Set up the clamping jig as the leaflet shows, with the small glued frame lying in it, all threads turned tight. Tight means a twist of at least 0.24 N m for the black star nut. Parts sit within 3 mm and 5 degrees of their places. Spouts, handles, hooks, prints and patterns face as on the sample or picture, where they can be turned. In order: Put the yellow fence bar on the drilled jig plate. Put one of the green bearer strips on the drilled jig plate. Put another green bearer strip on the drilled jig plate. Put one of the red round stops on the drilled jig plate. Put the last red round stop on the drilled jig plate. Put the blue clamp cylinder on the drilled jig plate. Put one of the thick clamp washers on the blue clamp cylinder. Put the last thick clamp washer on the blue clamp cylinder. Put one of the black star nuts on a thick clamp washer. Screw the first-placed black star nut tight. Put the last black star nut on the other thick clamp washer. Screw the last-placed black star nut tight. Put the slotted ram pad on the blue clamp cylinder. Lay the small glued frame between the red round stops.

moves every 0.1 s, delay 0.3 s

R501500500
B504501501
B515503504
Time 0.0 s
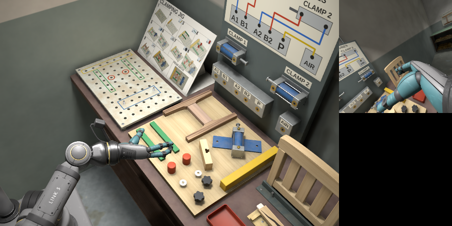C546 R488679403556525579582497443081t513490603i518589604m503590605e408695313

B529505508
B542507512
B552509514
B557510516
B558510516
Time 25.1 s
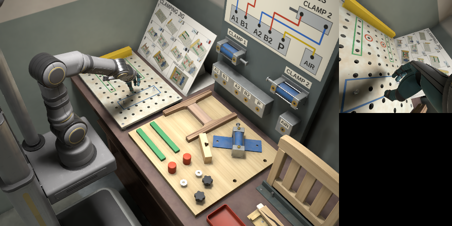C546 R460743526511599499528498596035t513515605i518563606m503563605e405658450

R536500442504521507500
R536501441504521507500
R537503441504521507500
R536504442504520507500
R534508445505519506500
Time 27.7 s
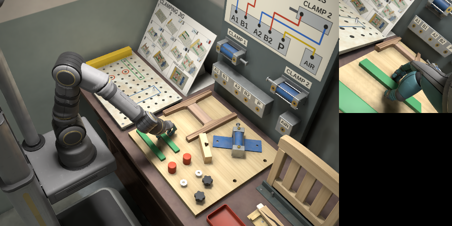C546 R492759474490599514581500558035t513515605i518563606m503563605e421659454

hold
hold
R501500501
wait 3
Rt500503500i500497500m500497500
R500500500t500505500i500494500m500495500
Rt500505500
Rt500505500i500494500m500495500
Rt500505500i500494500m500495500
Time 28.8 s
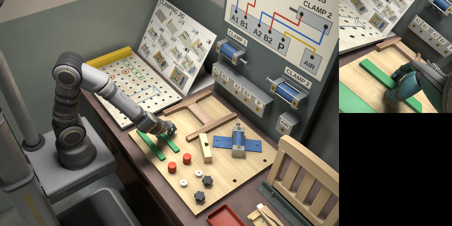C546 R492759474490599514581500558034t513516605i518563606m503563605e421659454

Rt500505500i500494500m500495500
Rt500505500i500498500m500495500
Rt500501500i500497499m500499500
Rt500509497i499492497m500498498
Rt501518493i499486495m500495497
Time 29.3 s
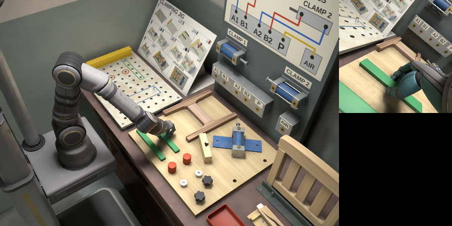C546 R492759474490599514581500558020t513523605i518555606m503555605e421659454

Rt502524491i499483494m500492497
R500497500
R501494500i499483494
R501490500
R500487500
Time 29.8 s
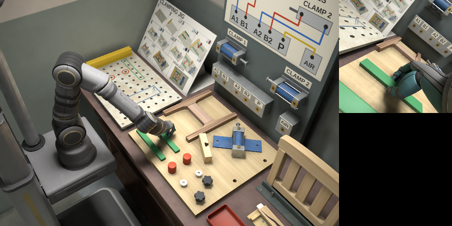C546 R492760474490599514581500558017t513525604i518553605m503554605e421659454

R500484500
R500481501
R497479510
R492478523
R486480539
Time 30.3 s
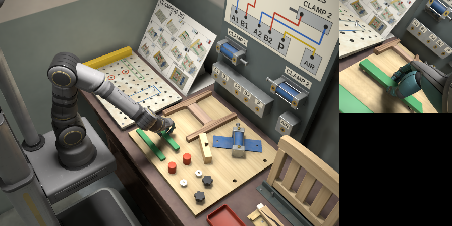C546 R492755474490599514581500558016t513524604i517553605m503554605e418658452

R481485551
R479490558
R478493562
R477495562
R477496563
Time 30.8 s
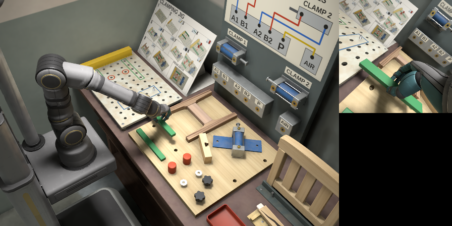C546 R487747488490599514581500558016t513524604i517553605m503554605e409658449

R477496563
R477497563
R477496563501501500500
R477497563
R477496563
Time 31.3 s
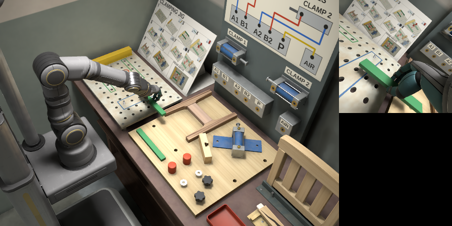C546 R477745514490599513581500558016t513524604i517553605m503554605e408658451

R478497563
R478496563
R478497563
R478497563
R478497562e513513538
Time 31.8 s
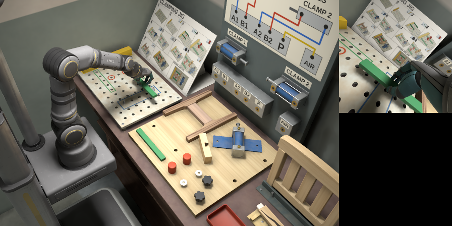C546 R468744538490599513581500558016t513524604i517553605m503554605e414658459

R478499562
R478501561
R479506557
R482511550
R488515534
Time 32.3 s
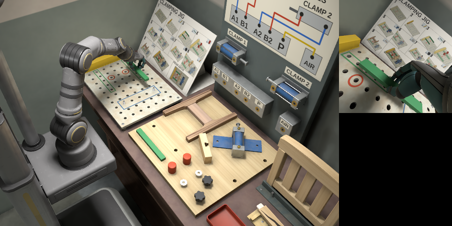C546 R457743568490599514582500558016t512524604i517553605m503554605e421663474

R494517517
R499512505
R500507501
hold
hold
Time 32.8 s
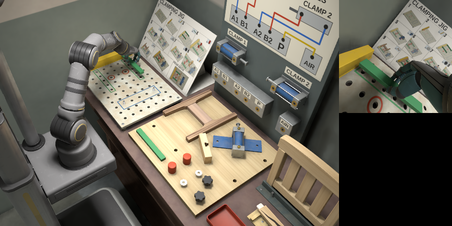C546 R451749584490599514582500558016t512524604i517553605m503554605e423672489

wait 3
R501499498
hold
R501499498
hold
hold
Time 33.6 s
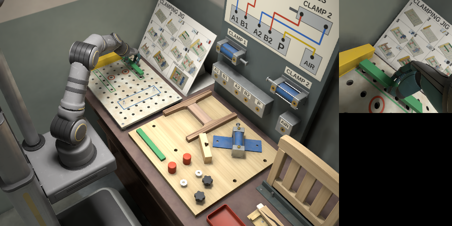C546 R450750584490598514582500558016t512524604i517553605m503554605e423672490

R500500500500501500500
R500502500
R500505500500502499500
R501507500
R500511500
R500514500500500500500
R501512499
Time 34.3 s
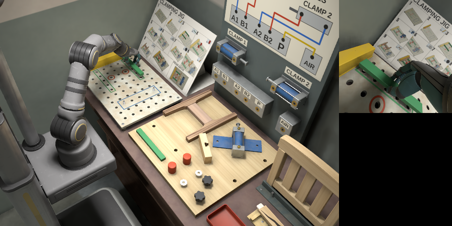C546 R450751584491599514582500557016t512524604i517553605m503554605e423673490

R501507499
hold
hold
hold
Rt501512497i500492498m500496499
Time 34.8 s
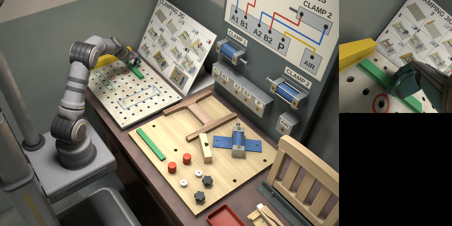C546 R450756585491599514583499556016t513524604i518553605m503554605e422674492

Rt500499500i500499500m500499500
R501497499i500501500m500501500
R501495499t500499500i500501500m500502500
R501489499t500499500i500502500m500503500
R500482499t500498500i500503500m500503500
R500478499t500493500i500509500m500507500
R501479499t500494500i500508500
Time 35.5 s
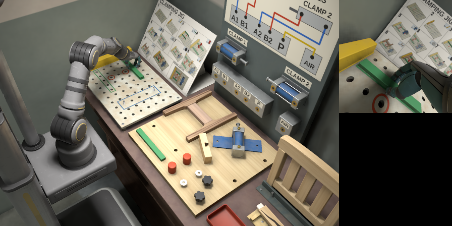C546 R450756585491599514583499556021t512522605i518555606m503555605e423674492

R501485499
hold
hold
Rm501500500
hold
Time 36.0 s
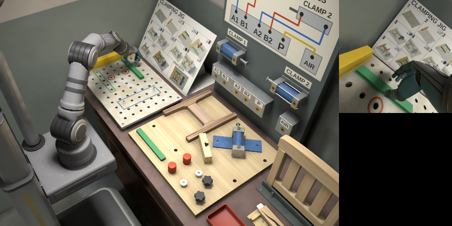C546 R450748584491599514583499556034t512516605i518563606m503563605e422672489

hold
B496500500
B484501500
B468501499
B455502499
B449502499
B452502499
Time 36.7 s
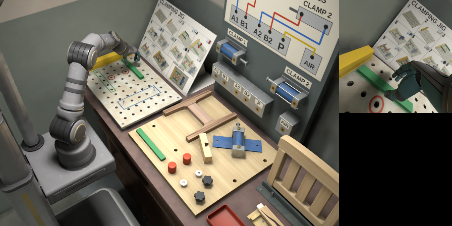C546 R449748583491599514583500556035t512516605i518564606m504563605e420672488

B462502500
B477501500
hold
hold
hold
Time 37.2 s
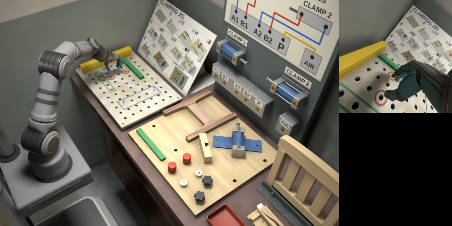C546 R429748570491599514583499556035t512516605i518564606m504563605e400672475

hold
hold
hold
R506499488
R512499476
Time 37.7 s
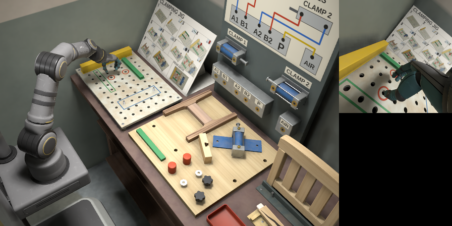C546 R427748569491599514583499556035t512516605i518564606m504563605e399672474

R520498460
R525497449
R528497443
R529497440
R529498440500499501500
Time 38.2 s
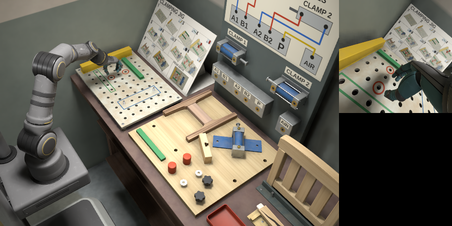C546 R430748562491599514583499556035t512516605i518564606m504563605e398669469

R529497440
R529497440
R530497440
R530498440
R530498440
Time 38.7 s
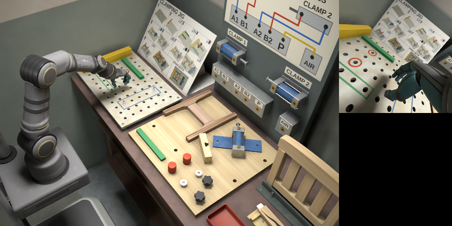C546 R442747538491598515582499557035t512516605i518564606m504563605e396661453

R529497440499499500500
R529497440
R529497441
R529497441
R530497441500499500500
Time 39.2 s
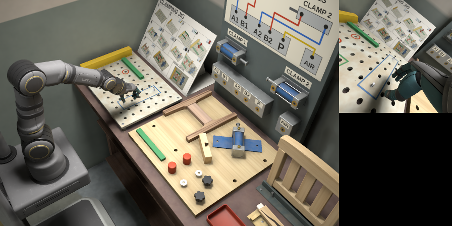C546 R453746515490598515583499556035t512516605i518564606m504563605e391658442

R530498440
R530500440500499500500
R529502441
R527506444
R524510451
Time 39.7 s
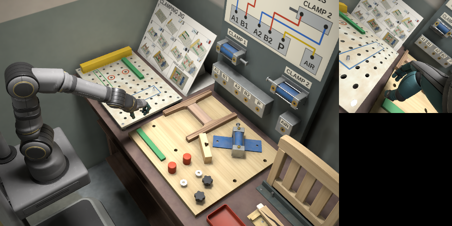C546 R467745487490598514582500557035t512516605i518564606m504563605e390658439

R517514465
R510515480
R505512491
R502507497
hold
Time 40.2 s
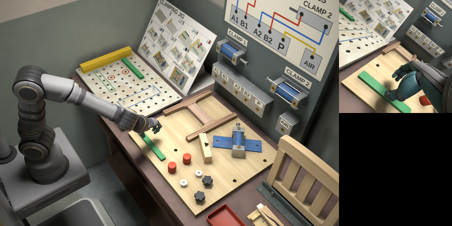C546 R478747465490598514581500558035t512516605i518564606m504563605e398659436

hold
hold
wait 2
R500501501
hold
hold
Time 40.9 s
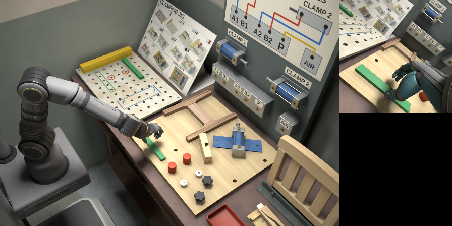C546 R479751463490599514582500558035t512516605i518564606m504563605e400660436

R500500501
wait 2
R499506503
R498513505
R498520505
R499523502
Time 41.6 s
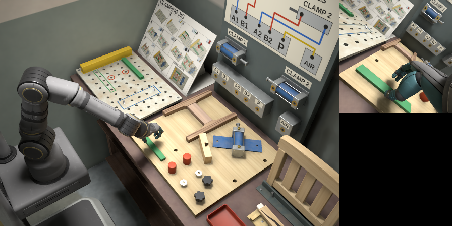C546 R479751463490599514582500558035t512516605i518564606m504563605e400660436

R500519501
R500513500
hold
hold
hold
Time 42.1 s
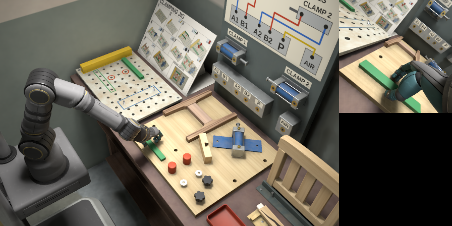C546 R478759465490599514582500558035t512516605i518564606m504563605e405661436

R501500500
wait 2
Rt500506500i500493500m500495500
hold
Ri500493500m500495500
Rt500505500i500492500m500495500
Rt500505500i500492500m500495500
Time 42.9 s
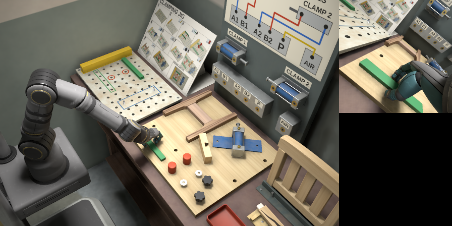C546 R478760465490599514582500558033t512516605i518563606m504562605e406661436

Ri500492499m500495500
Rt500499500i500498499m500494500
Rt501506499i500493498m500498499
Rt501516496i499487496m500496498
Rt502525491i499482493m500494496
R500499500t503526489i498480492m500493496
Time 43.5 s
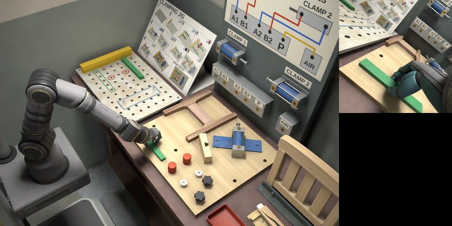C546 R478760465490599514582500558019t512522605i518553607m504554606e406661436

R500496500t503526490m500492497
R500492500
R500489499i502479492
R500486499
R500482500
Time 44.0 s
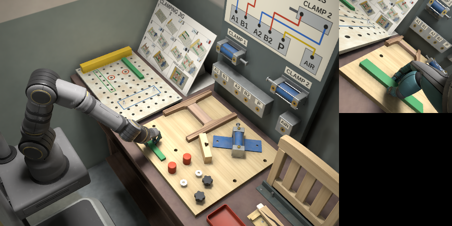C546 R478759465490598514582500558016t511524604i514552606m503553605e405661436

R497479506
R490477516
R482478531
R473482545
R467487554
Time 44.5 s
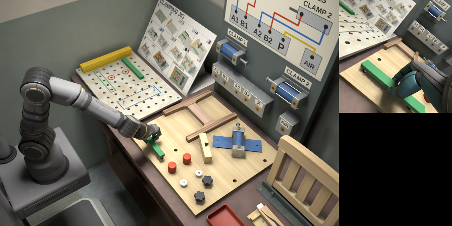C546 R478753465490598514582500558016t512523605i513552606m503552605e401660436

R464492559
R464495560t502526490
R464496561
R463497560
R463497560
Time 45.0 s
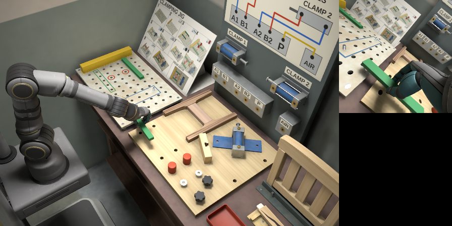C546 R467746483490599514582500558016t512523605i513552606m503552605e390658438

R463497560
R464497561
R464496561
R464496562
R464496562501501500500
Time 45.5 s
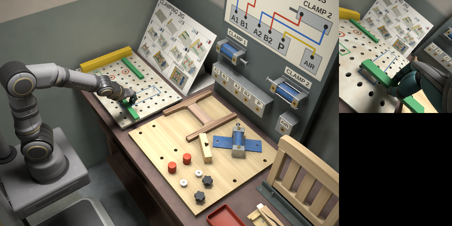C546 R451745508490599513581500558016t512523605i513552606m503552605e386658441

R465496561t501526490m500494497
R465497561e529512529
R465499560e528515534
R466503559
R467508555
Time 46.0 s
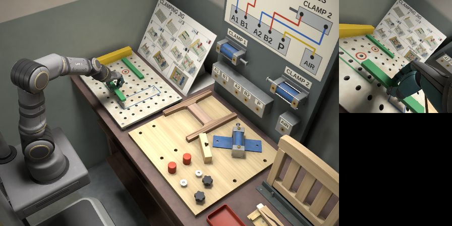C546 R434744535490599513581501558016t511523605i513552606m503552605e394659447

R474513543
R484517526
R493516512
R498511503i503478491
hold
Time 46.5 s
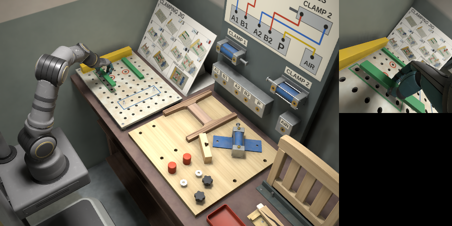C546 R420746559490599514582500558016t510524604i513552606m502553605e404667463

R501501499
Ri500482493
Rt506526491i499484494m501492497
hold
Rt508526490i497486494m500490496
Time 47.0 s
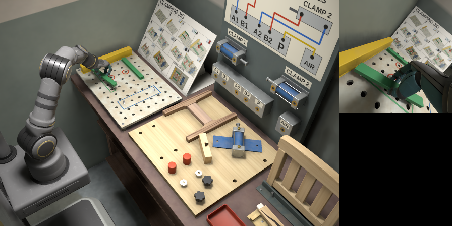C546 R418751562490598514582500558016t508524604i518550606m503554605e405670467

hold
hold
hold
Rt507526490i498483493m500491496
hold
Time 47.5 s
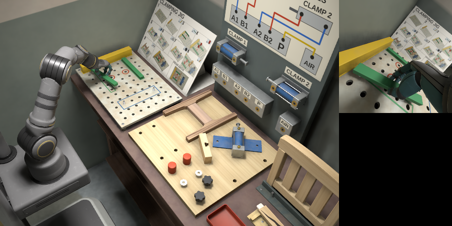C546 R418751562490598514582500558016t509524604i519550606m503554605e405670467

R501499499
hold
hold
R500500499500505500500
R500501500500509500500
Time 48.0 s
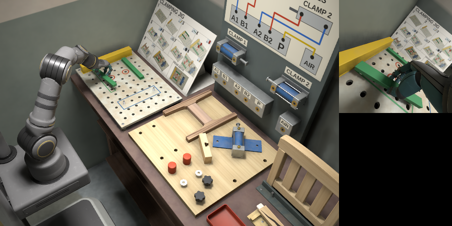C546 R418751562490598514582500558016t511524604i521551606m503554605e405670467

R499501500501511500500t507526490
R500501500501511500500
R500503500
R500506500500504500500
R501511499
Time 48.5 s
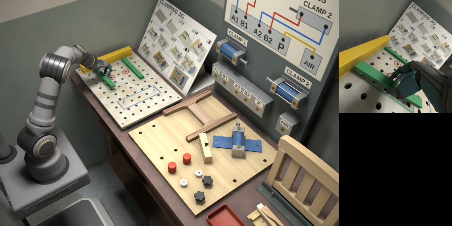C546 R418751562491598515587500550016t512524605i521551606m503554605e404670469

R500514499
R500513499
R501513499
Rt503526490i495482492
hold
